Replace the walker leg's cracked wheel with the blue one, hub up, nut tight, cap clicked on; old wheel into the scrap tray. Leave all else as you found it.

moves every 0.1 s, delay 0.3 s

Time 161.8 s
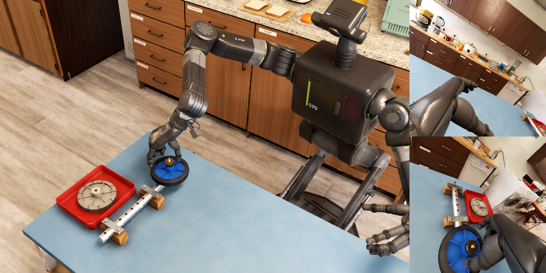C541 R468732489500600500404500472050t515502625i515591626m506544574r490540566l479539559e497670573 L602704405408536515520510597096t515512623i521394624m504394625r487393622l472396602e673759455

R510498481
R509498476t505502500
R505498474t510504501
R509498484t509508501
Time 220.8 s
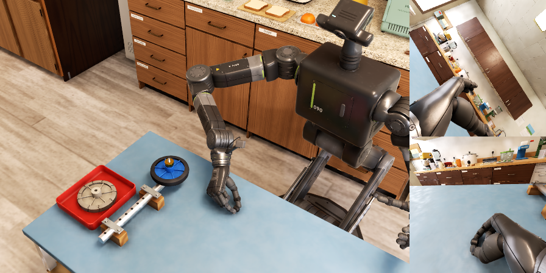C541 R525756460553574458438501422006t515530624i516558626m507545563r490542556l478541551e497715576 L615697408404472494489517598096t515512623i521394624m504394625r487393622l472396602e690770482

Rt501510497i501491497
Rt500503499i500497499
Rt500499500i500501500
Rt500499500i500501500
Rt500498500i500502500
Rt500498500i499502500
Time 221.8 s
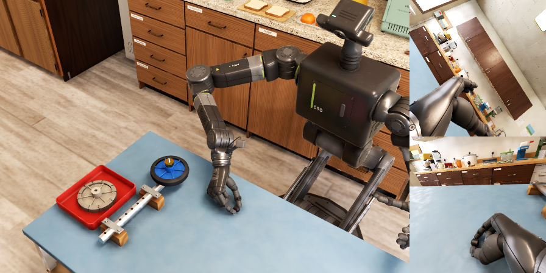C541 R526756460553574458438500422010t514527624i515561626m507545563r490543556l478542551e497715576 L615698408404472494489517598096t515512623i521394624m504394625r487393622l472396602e690770482

Rm499500506r500497504l500500502
Rt500501500m499500505r500498503l500500502
Rm500499504
Rm500500502r500500502
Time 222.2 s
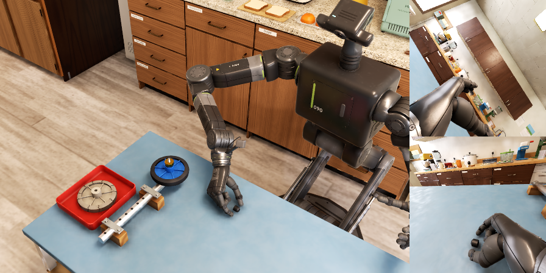C541 R526756460553574458438500422022t515521624i515572626m507544569r490541561l478540556e497715576 L615698408404472494489517598096t515512623i521394624m504394625r487393622l472396602e690770482

Rm500501501r500500502l501500502
hold
Rr500501501
Rr500501501l500499501
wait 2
R501498500505500506500
R502497499509500511500
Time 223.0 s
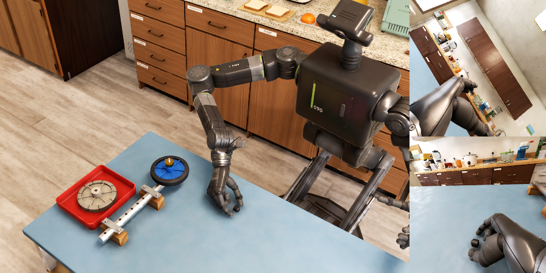C541 R526756460553574458438500422022t515522624i515573626m506544574r490540566l479539559e497715576 L615698408404472494489517598096t515512623i521394624m504394625r487393622l472396602e690770482

R504496498511500514500
R503497499512500514500
R503497499512500514500e502481475
R503497499511500514500
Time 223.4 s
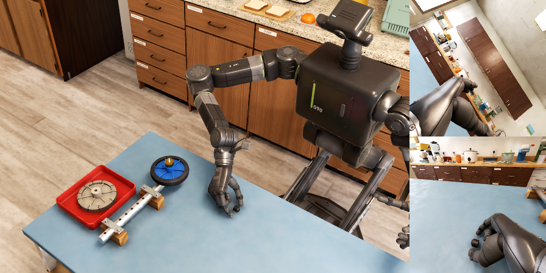C541 R526756460545582465438500422022t515522624i515573626m506544574r490540566l478539560e497713573 L615697408404472494489517598096t515512623i521394624m504394625r487393622l472396602e690770482

R503497498511500515500
R503498498511500514500
R503498498512500514500
R503499499512500514500
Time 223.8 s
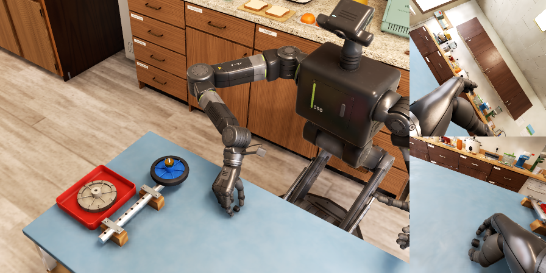C541 R526756460526594479438500422022t515522624i515573626m506544574r490540566l478539560e497706564 L615698408404472494489517598096t515512623i521394624m504394625r487393622l472396602e690770482

R503499499511500514500
R503499499511500514500
R503499499511499514500
R504499499512499515500
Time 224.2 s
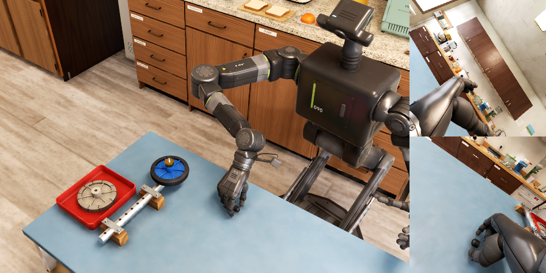C541 R527756460505600496437500422022t515522624i515573626m506544574r490540566l478539560e501699552 L615698407404472494489517598096t515512623i521394624m504394625r487393622l472396602e690770482

R503499499511500514500
R503500499511500514500
R503501499511500514500
R503501499511500514500
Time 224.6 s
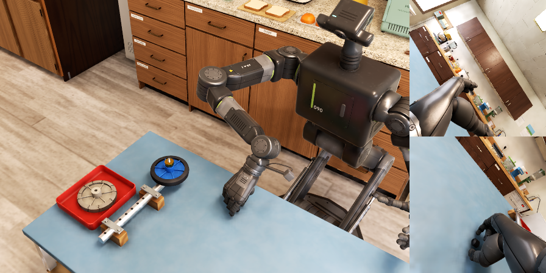C541 R528756459484598513438500422022t515522624i515573626m506544574r490540566l478539560e507694540 L615698407404472494489517598096t515512623i521394624m504394625r487393622l472396602e690770482

R503501500511500514500
R503501500511500513500
R502500500507500508500
hold
